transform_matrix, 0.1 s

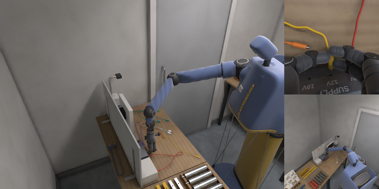R 855 66 39, 0 18 -98, -24 96 17, 0, tips 0 -13 159, 15 3 159, -15 12 161. Base. Camera 956 1218 1389, -3 -83 -56, -100 6 -3
matrix: -0.970 -0.241 0.002 0.855 -0.237 0.955 0.177 0.066 -0.044 0.171 -0.984 0.039; gripper: 0.000; thumb: 0.000 -0.013 0.159; index: 0.015 0.003 0.159; middle: -0.015 0.012 0.161
base: 0.000 0.000 0.000

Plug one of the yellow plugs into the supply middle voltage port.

matrix: -0.970 -0.242 0.003 0.851 -0.237 0.955 0.177 0.064 -0.045 0.171 -0.984 0.048; thumb: 0.000 -0.001 0.152; index: 0.015 -0.006 0.154; middle: -0.015 0.000 0.155
